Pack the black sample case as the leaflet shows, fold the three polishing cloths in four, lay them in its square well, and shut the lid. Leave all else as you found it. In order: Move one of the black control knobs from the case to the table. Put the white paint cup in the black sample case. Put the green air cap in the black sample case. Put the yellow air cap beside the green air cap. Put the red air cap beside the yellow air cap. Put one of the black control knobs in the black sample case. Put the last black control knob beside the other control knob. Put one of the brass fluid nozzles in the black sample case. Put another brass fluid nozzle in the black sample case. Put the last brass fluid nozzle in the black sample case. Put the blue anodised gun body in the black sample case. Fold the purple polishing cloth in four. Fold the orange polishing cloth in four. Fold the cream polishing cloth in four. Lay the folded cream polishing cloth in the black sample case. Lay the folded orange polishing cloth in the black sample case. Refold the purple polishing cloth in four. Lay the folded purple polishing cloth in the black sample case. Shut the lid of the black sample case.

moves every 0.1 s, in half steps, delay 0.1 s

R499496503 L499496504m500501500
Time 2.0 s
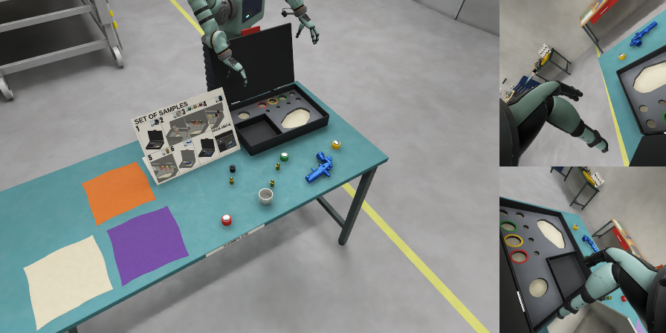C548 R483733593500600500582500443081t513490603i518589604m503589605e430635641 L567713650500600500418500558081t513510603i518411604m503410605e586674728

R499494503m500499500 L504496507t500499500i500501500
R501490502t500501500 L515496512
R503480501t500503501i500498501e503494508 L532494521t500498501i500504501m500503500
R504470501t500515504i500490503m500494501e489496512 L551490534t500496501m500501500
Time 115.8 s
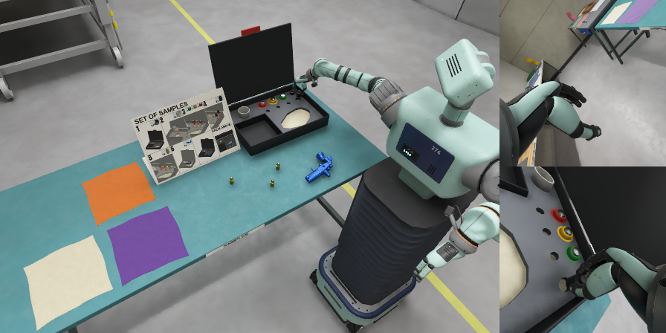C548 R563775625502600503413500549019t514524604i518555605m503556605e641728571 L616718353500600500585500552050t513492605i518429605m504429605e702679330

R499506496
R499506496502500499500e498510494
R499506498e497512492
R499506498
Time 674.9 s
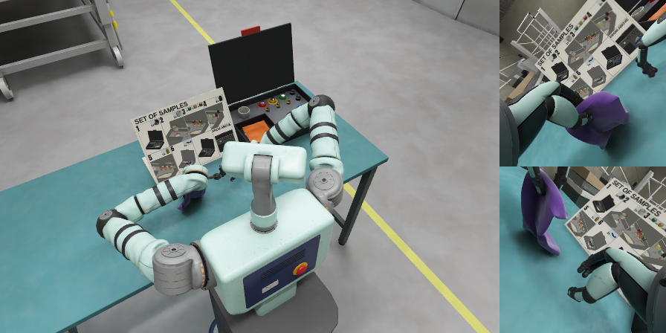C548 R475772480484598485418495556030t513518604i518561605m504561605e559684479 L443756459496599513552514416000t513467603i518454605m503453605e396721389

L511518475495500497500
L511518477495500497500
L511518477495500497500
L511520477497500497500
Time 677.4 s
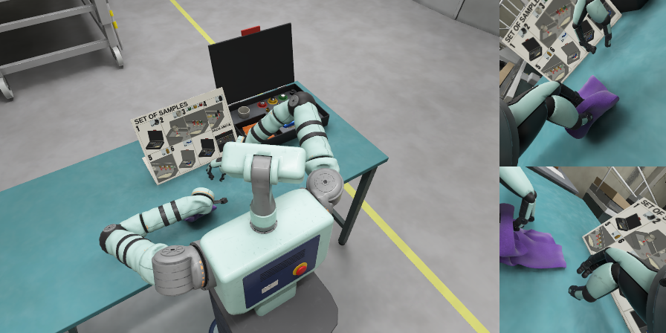C548 R463774478492598484403496526026t513521604i518558605m504560605e540679477 L452776441505600498549496413000t513467603i518454605m503453605e396733383

R463504489502470499500 L508506485497504497500
R464506487502472499500i500499500m500499500 L508506485494504496500
R465508484502472499500t500503500i500497500 L506506487494504496500
R465508482502472499500t500501500i500499500 L506508487496504495500
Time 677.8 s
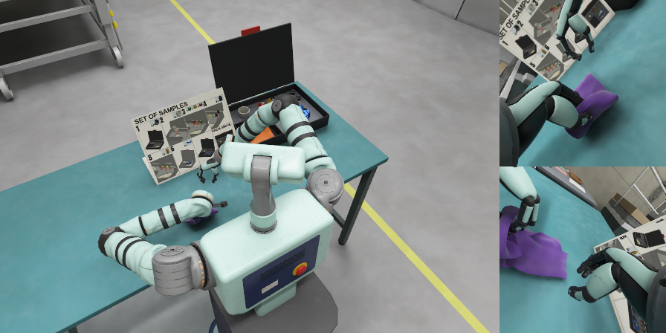C548 R455776477497599483400497502027t513519604i518559605m504559605e527679474 L453778438507600495546492411000t513467603i518454605m503453605e396733382

R465508482502472499500t500504500i500497500m500499500 L506508487496502495500
R465508482502470499500t500498500i499500500m499500500 L506508487497502497500
R465508484500470500500t500503500i500498500m500499500 L506506487497504497500
R467508483500474500500t500499500i500501500e468538487 L504506488496504495500
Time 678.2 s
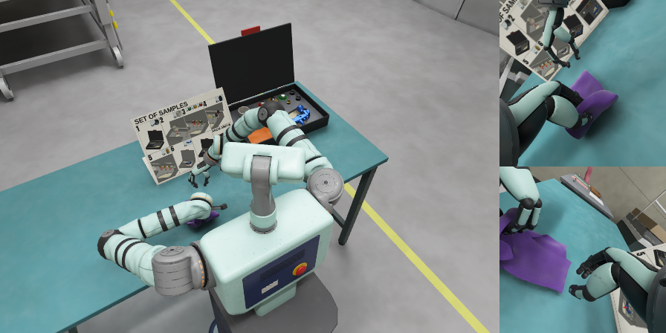C548 R448778473501599484402498483023t513522604i518557605m504558605e516683469 L454780435510599492544488411000t513467603i518454605m503453605e395735380

R471508482503482501500e481536494 L504504492
R476506485503488501500e485530494 L504500494
R478506484500490500500e487532494 L505500496
R480508485500492500500e484530490 L503500497
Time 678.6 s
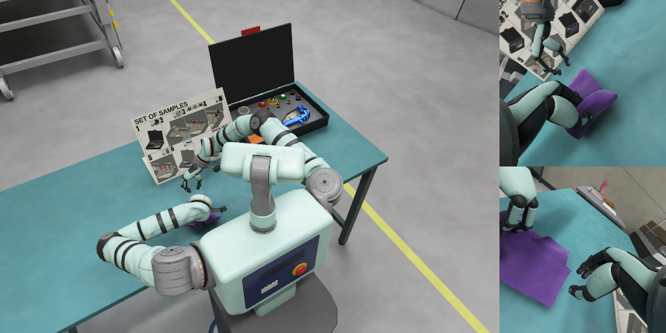C548 R440780470504599485407499464024t513521604i518557605m504558605e510690467 L455782433513599490541486410000t513467603i518454605m503453605e395736378

R483506487501494502500e482522489
R487504487501494502500 L501498497
R491504490
R494500494500498500500
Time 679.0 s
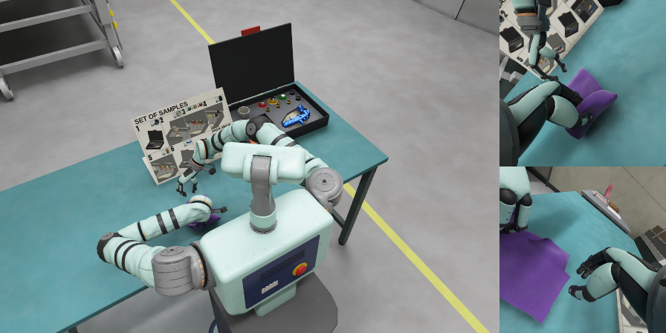C548 R435782467505599485409498459024t513521604i518557605m504558605e507694465 L455782433513599490541485410000t513467603i518454605m503453605e395736378

hold
hold
hold
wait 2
L504498499
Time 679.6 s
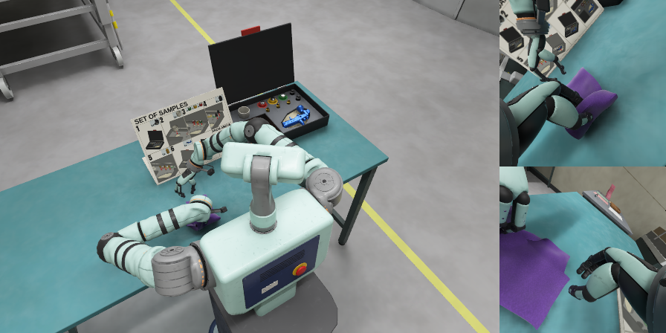C548 R434783466505599485409499458024t513521604i518557605m504558605e506695464 L455782433513599490541486410000t513467603i518454605m503453605e395736378

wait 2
L502496499
hold
R503498497
R508502493
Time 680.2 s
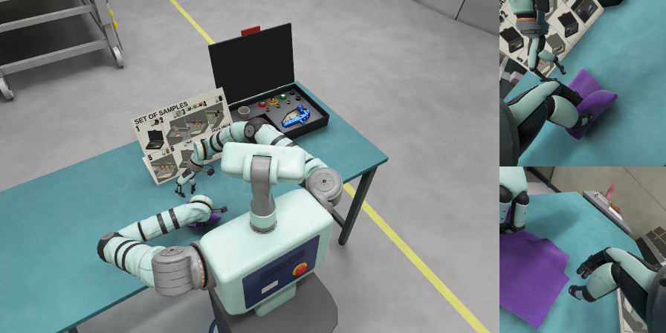C548 R434783466505599485409499458024t513521604i518557605m504558605e506695464 L456782433513599490541486410000t513467603i518454605m503453605e395736379

R513504487
R514506485500502500500
R515506487
R515506489498502501500
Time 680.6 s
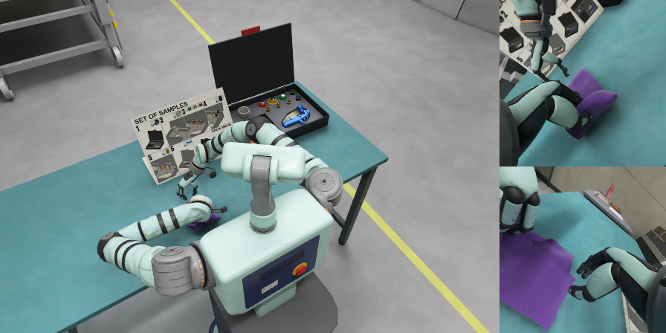C548 R437785464505599485409499459024t513521604i518557605m504558605e507695465 L456782433513599490541486410000t513467603i518454605m503453605e395736379

R513508489498504501500
R510510491 L502498499
R506510494
R503510497
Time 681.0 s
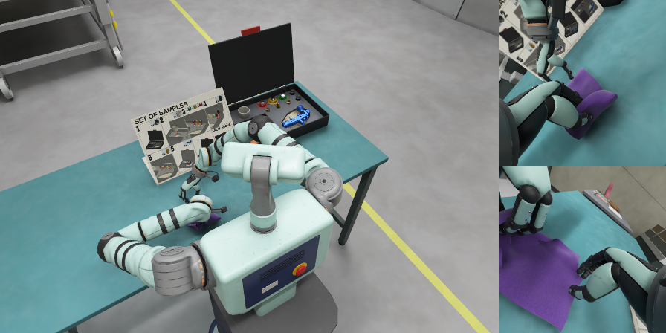C548 R439787462504599484408498461024t513521604i518557605m504558605e509695466 L456782433513599490541486410000t513467603i518454605m503453605e395736379

R502508499
R502506499
hold
hold
